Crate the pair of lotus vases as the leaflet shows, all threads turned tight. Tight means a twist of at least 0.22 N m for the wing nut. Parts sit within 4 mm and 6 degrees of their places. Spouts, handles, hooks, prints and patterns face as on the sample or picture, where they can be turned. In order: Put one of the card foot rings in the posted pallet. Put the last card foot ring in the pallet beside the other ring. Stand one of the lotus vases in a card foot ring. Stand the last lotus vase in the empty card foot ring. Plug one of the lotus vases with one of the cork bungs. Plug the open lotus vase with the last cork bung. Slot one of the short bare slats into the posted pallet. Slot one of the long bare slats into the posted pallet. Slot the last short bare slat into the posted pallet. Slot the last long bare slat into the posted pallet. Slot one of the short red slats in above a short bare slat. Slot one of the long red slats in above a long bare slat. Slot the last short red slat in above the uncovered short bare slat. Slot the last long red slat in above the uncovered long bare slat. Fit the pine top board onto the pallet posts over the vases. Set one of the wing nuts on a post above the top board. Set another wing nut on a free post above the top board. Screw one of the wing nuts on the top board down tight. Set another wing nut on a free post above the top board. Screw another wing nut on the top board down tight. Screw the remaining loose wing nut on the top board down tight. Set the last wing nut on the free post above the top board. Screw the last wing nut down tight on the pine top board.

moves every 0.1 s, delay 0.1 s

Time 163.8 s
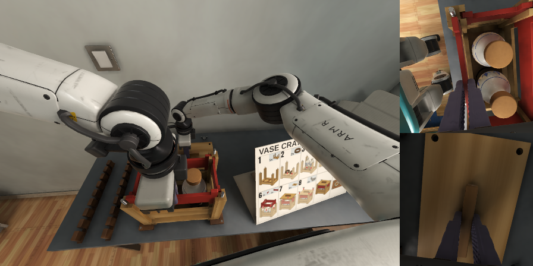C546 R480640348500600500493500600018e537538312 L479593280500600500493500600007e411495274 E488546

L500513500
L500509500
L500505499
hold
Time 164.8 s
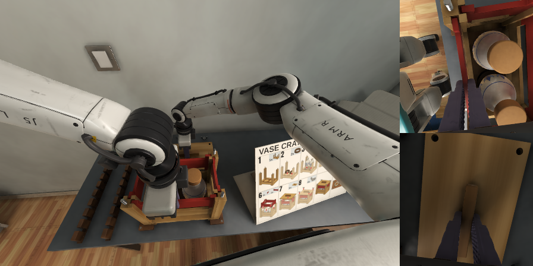C546 R480640348500600500493500600018e537538312 L479599279500600500493500600018e412497275 E488546

hold
R500498500
R500487500
R500473501e504480501
R500461500e505473501
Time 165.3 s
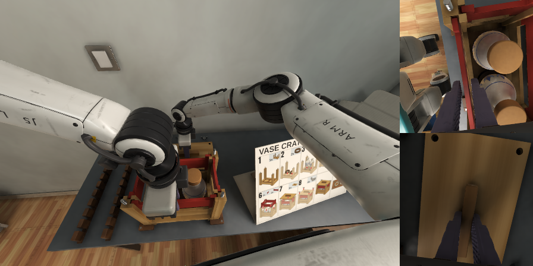C546 R480636348500600500494500600018e539534313 L479599279500600500493500600018e412497275 E488546

R500453499e507470500 L500498500
R500449500e508471499 L500487500
R500447500e507472498 L500474500
R500448499e505474497 L500464500
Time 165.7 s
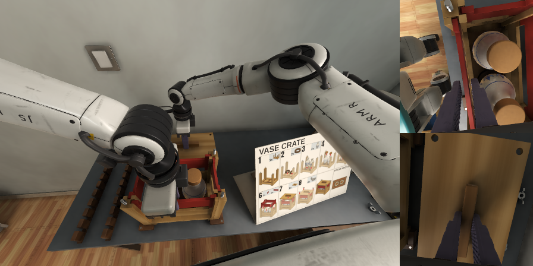C546 R480616348500600500493500600018e542521312 L479595279500600500493500600018e410495273 E488546

R500448499e504473495 L498459499500500500512
R500448499e502474494 L489461497
R500448498e502475493 L477466495
R499450493e503476492 L463476493
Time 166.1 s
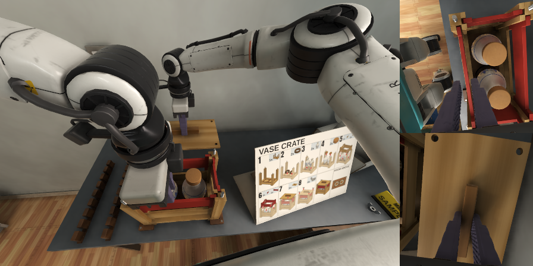C546 R480593347500600500493500600018e544509309 L475578279500600500493500600018e402489264 E488546

R499452485e505475491 L453485490
R499459473e509474490 L450489489
R499468463e511475489 L449490489
R499480454e512478489 L449490489
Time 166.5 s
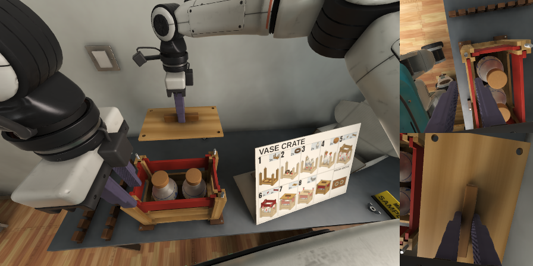C546 R480573339500600501493499600018e548498305 L456570275501600500493500600030e382494248 E488546

R499489451e511481490 L449490490
R499495449e508483490 L453490491
R499498448e505485490 L458492491
R499499448e502486490 L468494493
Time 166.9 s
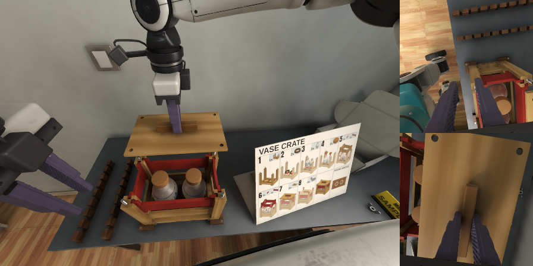C546 R480569317500600501494499600018e553490300 L434566271501600500493500600030e368505230 E488546

R498500450e499487490 L478496496
R499508460e496493494 L488498499
R499517473e494499499
R500520487e494504503
